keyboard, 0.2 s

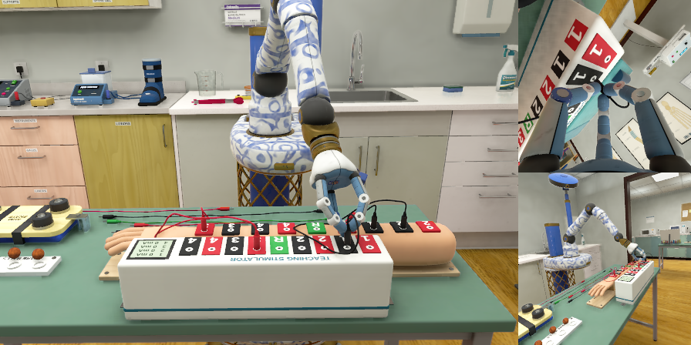R 151 338 643, 14 65 -75, 12 -76 -64, 7, tips 0 -15 146, 9 2 143, -9 3 143. Base. Camera 1297, -1 34 94, 100 2 0

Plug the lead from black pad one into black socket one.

> d1 f3 i3 x7
